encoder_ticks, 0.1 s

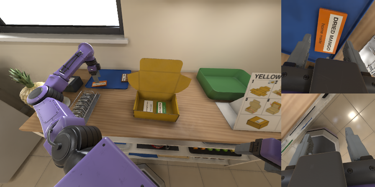R joints 131 66 76 134 -40 -110 102, 390 -203 136, 26 0 -97, 0 -100 0, 67. L joints 120 96 76 77 -49 -131 -12, 370 671 64, 0 0 -100, -66 -75 0, 67. Torso joints 586. Base. Head 38 46. Camera 113 50 503, 55 43 -72, 62 -79 0
3535,2797,2914,3569,1588,802,3205,67,3410,3139,2909,2929,1495,554,1911,67,586,0,0,2048,2481,2571

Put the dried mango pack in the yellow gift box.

3535,2796,2914,3569,1588,802,3205,67,3394,3160,2865,2942,1442,651,1849,67,586,0,0,2048,2480,2571
